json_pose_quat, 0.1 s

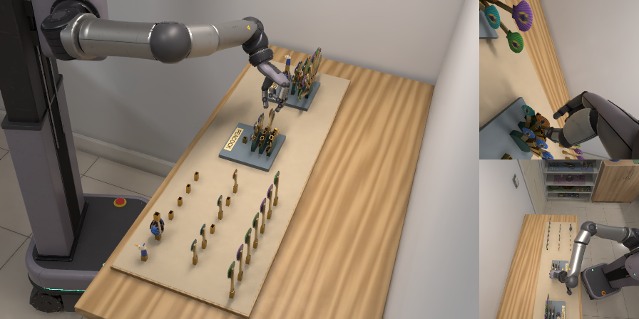R 571 -145 131, -14 -38 -92, 92 -38 1, 10, tips 13 23 105, 13 55 106, 6 36 58, -8 34 54. Base. Camera 447 -1345 1015, 3 74 -67, 100 1 6
{"arm": {"position": [0.571, -0.145, 0.131], "rotation": [0.120, 0.814, 0.544, -0.166], "gripper": 0.010, "thumb": [0.013, 0.023, 0.105], "index": [0.013, 0.055, 0.106], "middle": [0.006, 0.036, 0.058], "ring": [-0.008, 0.034, 0.054]}, "base": [0.000, 0.000, 0.000]}

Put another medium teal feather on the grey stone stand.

{"arm": {"position": [0.552, -0.188, 0.140], "rotation": [0.102, 0.820, 0.546, -0.143], "thumb": [0.013, 0.024, 0.105], "middle": [0.006, 0.036, 0.060], "ring": [-0.008, 0.034, 0.055]}}
